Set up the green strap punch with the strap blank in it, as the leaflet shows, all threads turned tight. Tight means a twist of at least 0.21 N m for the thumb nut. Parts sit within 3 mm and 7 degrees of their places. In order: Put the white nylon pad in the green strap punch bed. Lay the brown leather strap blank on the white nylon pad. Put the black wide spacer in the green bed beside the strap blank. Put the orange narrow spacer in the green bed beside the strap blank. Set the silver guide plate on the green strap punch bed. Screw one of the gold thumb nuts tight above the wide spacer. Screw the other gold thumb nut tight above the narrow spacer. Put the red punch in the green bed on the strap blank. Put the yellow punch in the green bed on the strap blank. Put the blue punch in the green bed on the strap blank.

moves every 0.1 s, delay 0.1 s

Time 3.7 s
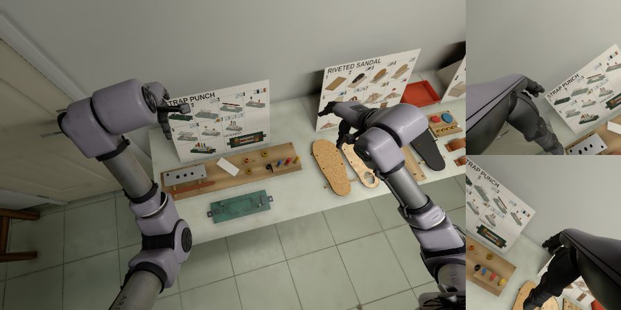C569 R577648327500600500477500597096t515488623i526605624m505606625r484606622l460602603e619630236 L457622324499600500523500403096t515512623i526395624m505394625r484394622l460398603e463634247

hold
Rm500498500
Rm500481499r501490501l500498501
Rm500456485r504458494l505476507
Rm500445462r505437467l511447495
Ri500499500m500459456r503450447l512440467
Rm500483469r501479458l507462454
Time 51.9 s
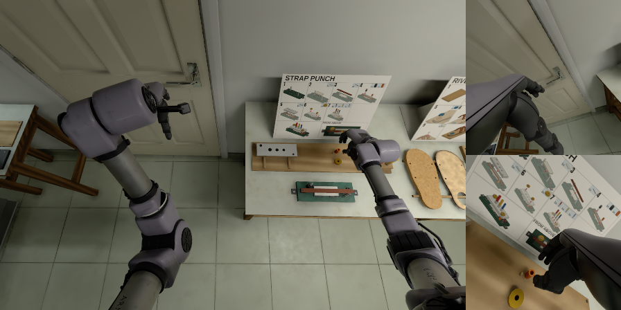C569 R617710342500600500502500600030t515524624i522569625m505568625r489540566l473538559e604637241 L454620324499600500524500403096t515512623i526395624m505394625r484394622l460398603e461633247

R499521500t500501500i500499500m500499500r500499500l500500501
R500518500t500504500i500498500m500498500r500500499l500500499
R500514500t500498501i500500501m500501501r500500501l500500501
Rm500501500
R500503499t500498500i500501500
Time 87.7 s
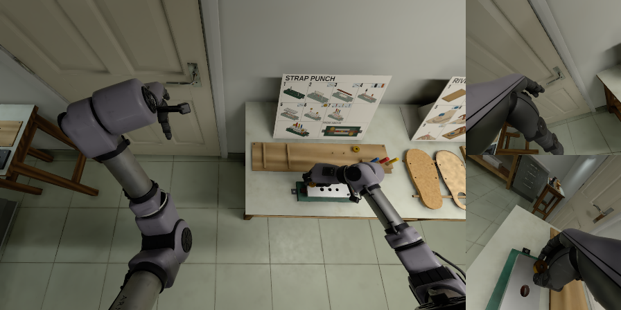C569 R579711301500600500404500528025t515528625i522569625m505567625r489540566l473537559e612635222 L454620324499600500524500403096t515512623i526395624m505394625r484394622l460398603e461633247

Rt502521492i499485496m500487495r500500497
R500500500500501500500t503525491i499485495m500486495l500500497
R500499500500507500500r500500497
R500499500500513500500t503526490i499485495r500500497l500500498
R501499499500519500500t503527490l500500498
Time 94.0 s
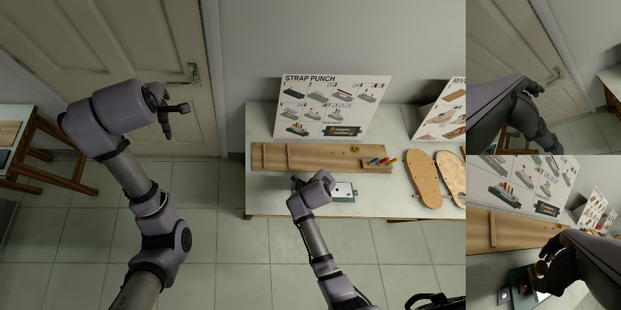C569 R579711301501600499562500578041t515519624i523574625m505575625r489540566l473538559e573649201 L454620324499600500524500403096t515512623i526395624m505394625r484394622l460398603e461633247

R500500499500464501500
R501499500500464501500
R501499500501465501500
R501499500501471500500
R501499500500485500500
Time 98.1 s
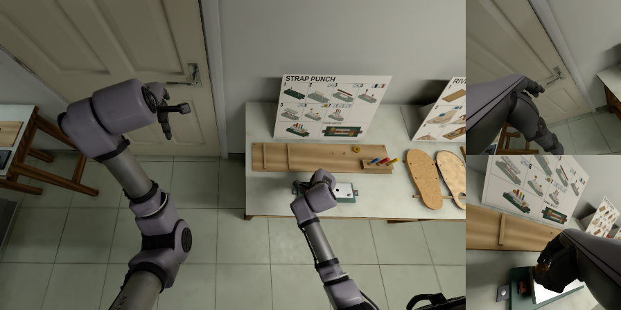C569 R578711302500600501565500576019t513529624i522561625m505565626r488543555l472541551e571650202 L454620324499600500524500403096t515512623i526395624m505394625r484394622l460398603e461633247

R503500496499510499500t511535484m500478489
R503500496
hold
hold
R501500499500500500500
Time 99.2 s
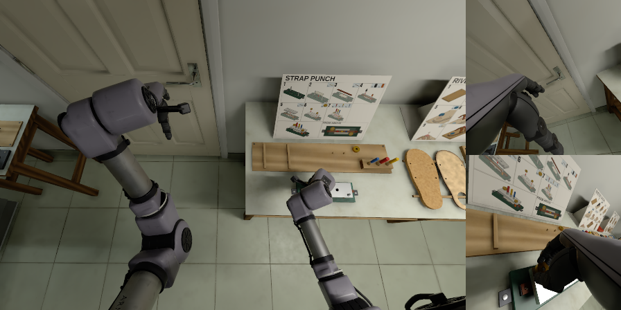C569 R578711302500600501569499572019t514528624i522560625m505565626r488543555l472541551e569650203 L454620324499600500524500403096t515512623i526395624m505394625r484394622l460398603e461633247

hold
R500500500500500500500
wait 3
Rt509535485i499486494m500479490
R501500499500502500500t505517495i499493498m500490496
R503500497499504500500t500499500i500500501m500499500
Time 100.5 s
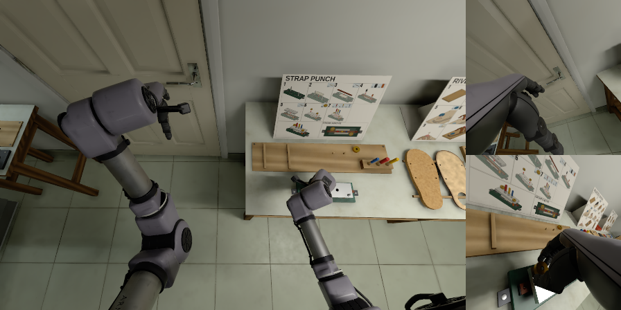C569 R579711301500600501571499570025t515525624i522564626m505567626r488543555l472541551e569650203 L454620324499600500524500403096t515512623i526395624m505394625r484394622l460398603e461633247

Rt500493500i501509499m500508499r500499505l500499504
Rt500493501i501511499m500507500l501497505
Rt500496501i501508500m500503500r500499505l501498506
Rt500499501i500502501r500499505
Rt500501500r500499505l500500503
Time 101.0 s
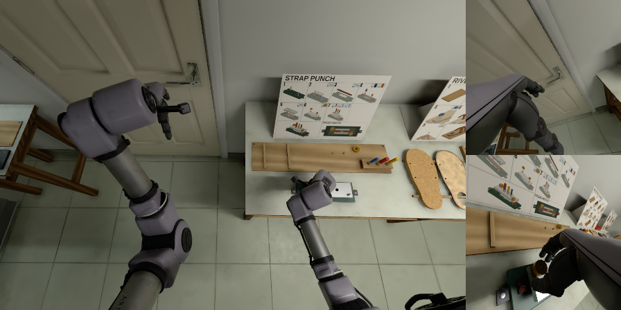C569 R579711301501600500571500570042t515518624i523576625m505574625r489541562l473538557e569650203 L454620324499600500524500403096t515512623i526395624m505394625r484394622l460398603e461633247

Rr500499504
Ri500499500
R500494501500499500500l500500501
R501484503500498500500
R508482513500494500500
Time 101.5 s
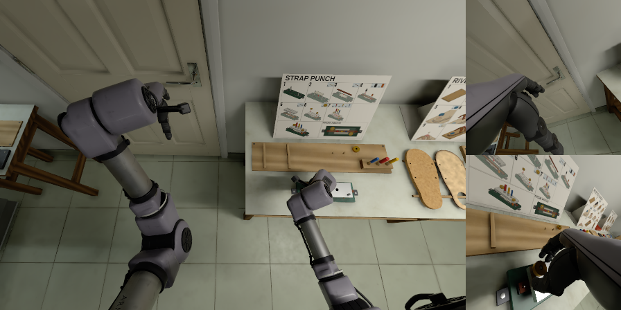C569 R579709301500600500571500571040t515519624i523575625m505574625r489540566l473538559e569650203 L454620324499600500524500403096t515512623i526395624m505394625r484394622l460398603e461633247

R517488528500488500500
R524495539500484500500
R525498542500482500500
R525501543500481500500
R525502542500482500500
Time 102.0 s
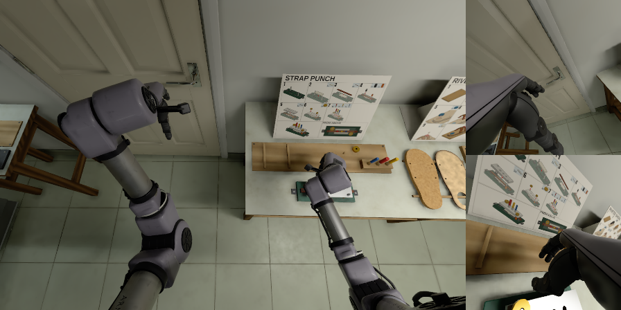C569 R589705318500600500551500586040t515519624i523575625m505574625r489540566l473538560e583649213 L454620324499600500524500403096t515512623i526395624m505394625r484394622l460398603e461633247

R525503542500482500500
R525504542501482500500
R525505541501482500500
R525507541501482500500
R521509537500484500500
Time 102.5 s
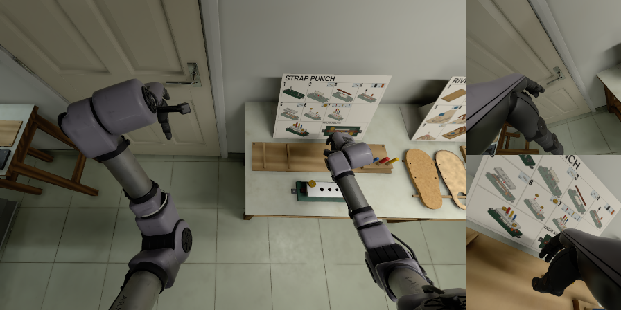C569 R603708342500600500517500599040t515519624i523575625m505574625r489540566l473538560e595643238 L454620324499600500524500403096t515512623i526395624m505394625r484394622l460398603e461633247

R517512530500486500500
R511510519501490500500
R505505508
hold
hold
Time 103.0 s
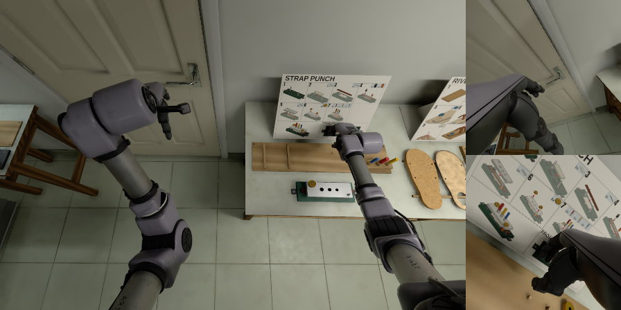C569 R608712350500600500502500600040t515519624i523575625m505574625r489540566l473538560e594640250 L454620324499600500524500403096t515512623i526395624m505394625r484394622l460398603e461633247

hold
B498496500
B492484500
B485469500
B479457500
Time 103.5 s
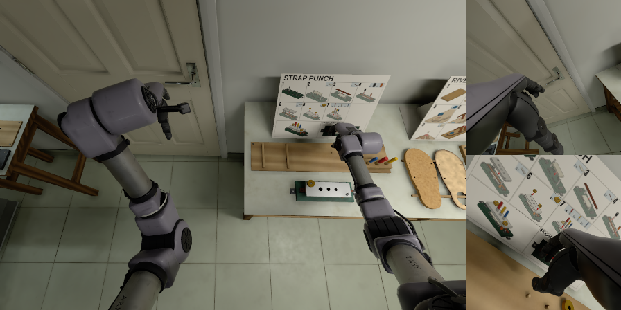C568 R614712351500600500504500600040t515519624i523575625m505574625r489540566l473538560e599639251 L460619326499600500523500403096t515512623i526395624m505394625r484394622l460398603e467632250

B477452499
B477453499
B481461500
R499500500 B487473500
B495488500
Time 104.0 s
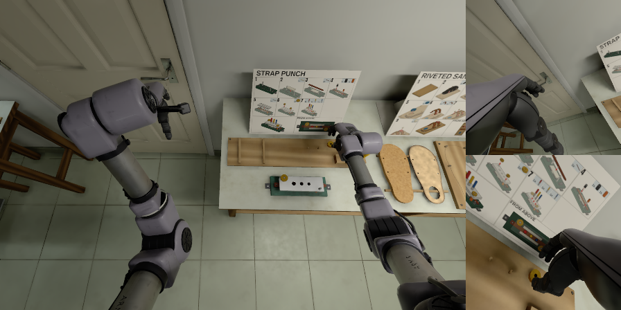C569 R616708350500600500503500600040t515519624i523575625m505574625r489540566l473538560e601636249 L462616324499600500523500403096t515512623i526395624m505394625r484394622l460398603e468629248

hold
hold
hold
hold
hold
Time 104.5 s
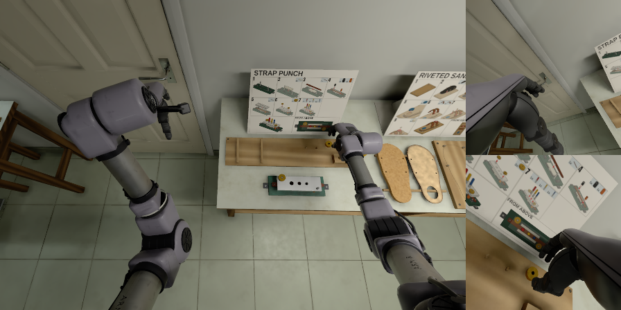C569 R614716348500600500502500600040t515519624i523575625m505574625r489540566l473538560e600644247 L461624321499600500524500403096t515512623i526395624m505394625r484394622l460398603e467637245

hold
R501504500500494500500
R501509500500488500500
R502511501500485500500
R501512501500485500500
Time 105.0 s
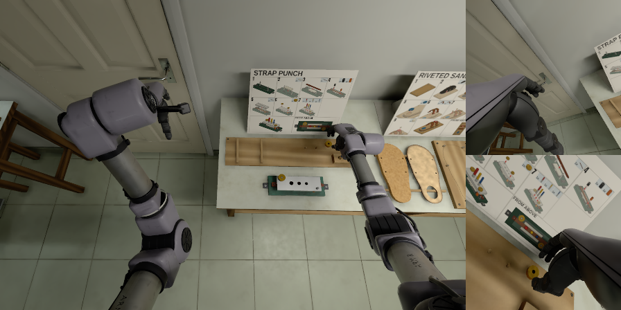C569 R615719348500600500489500599040t515519624i523575625m505574625r489540566l473538560e601642250 L461624321499600500524500403096t515512623i526395624m505394625r484394622l460398603e467637245

R500514501500488500500
R500516500500491500500
R500515500
R500514500
R500508500
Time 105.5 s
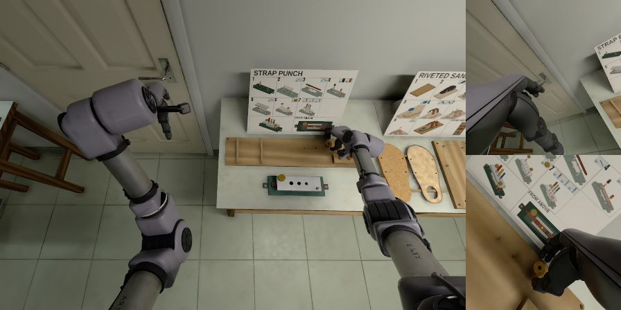C569 R615726348500600501476500597040t515519624i523575625m505574625r489540566l473538560e599640257 L461624321499600500524500403096t515512623i526395624m505394625r484394622l460398603e467637245

hold
hold
Rt500501500i500498500m500499500
Rt500504500i499495500m500496500
Ri499495500m500496500
Rt500504500i499495500m500496500
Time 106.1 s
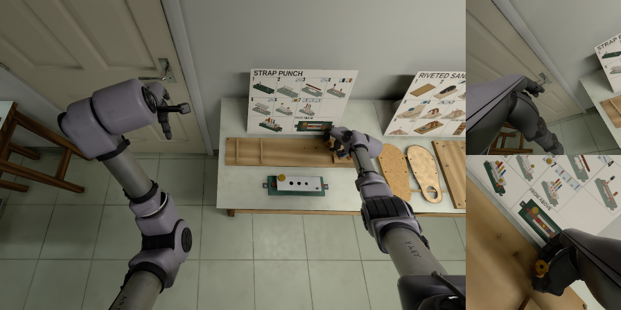C569 R615727348500600500476500597035t515521624i523571626m505572625r489540566l473538560e598639259 L461624321499600500524500403096t515512623i526395624m505394625r484394622l460398603e467637245

Rt500504500i499494500m500496500
Ri499494500m500496500
Rt500504500i499494500m500496500
Rt500501500i500499499m500496500
Rt500499500m500496500
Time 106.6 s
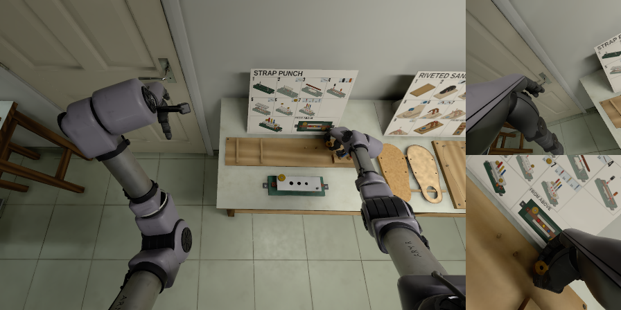C569 R615727348500600500476500597025t515525624i522565626m505566625r489540566l473538560e598639259 L461624321499600500524500403096t515512623i526395624m505394625r484394622l460398603e467637245

Rm500496500
Rm500495500
Rt500504499m500499499
Rt501510498i500498500m500498499r500500498l500500498
Rt501512498i500497500r500500497
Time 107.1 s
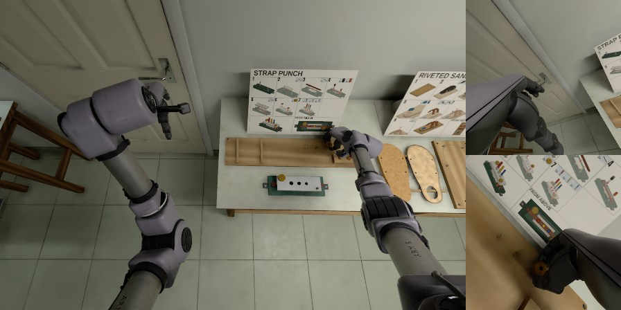C569 R615727348500600500476500597024t515525624i522565625m505563625r489540566l473538560e598639259 L461624321499600500524500403096t515512623i526395624m505394625r484394622l460398603e467637245

R500499500500499500500i500496499m500496498l500500497
R499491498500498500500t501511497i500494498m500494497r500500497
R498483495500496500500t501512497i499493498m500493497r500500497l500500498
R493478484500491500500l500500498
R488477472500487500500t501514496i499493498r500500497l500500498
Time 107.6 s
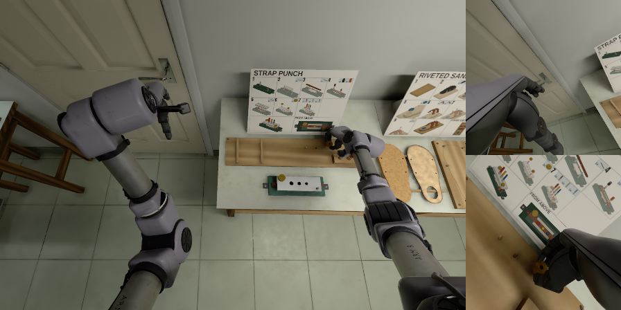C569 R614723346500600500472500596022t515527624i522565625m505563625r489540561l473538556e603641251 L461624321499600500524500403096t515512623i526395624m505394625r484394622l460398603e467637245

R483480462500484501500t501516495i499492497m500492497l500500498
R482484459500483501500t501518495i499491497r500501497l500501498
R481486457500482501500l500501498
R481489457499482501500r500501498l500501498
R480490456499482501500r500501499
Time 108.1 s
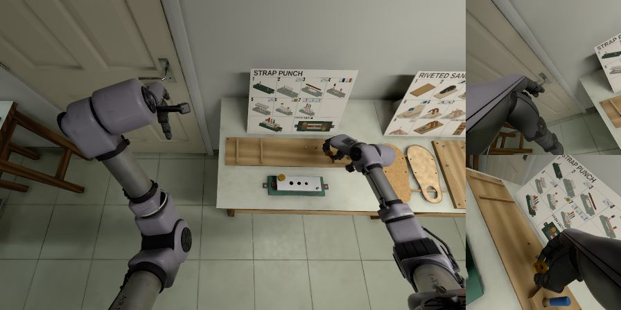C569 R606714329501600501448500585021t514528624i522565625m505563625r488541557l473539553e615640232 L461624321499600500524500403096t515512623i526395624m505394625r484394622l460398603e467637245

R480491456499482501500
R481493456500483501500t503517495m500491496r500502499l500501499
R481494457500483501500
R482497460499484501500
R485499467499487501500
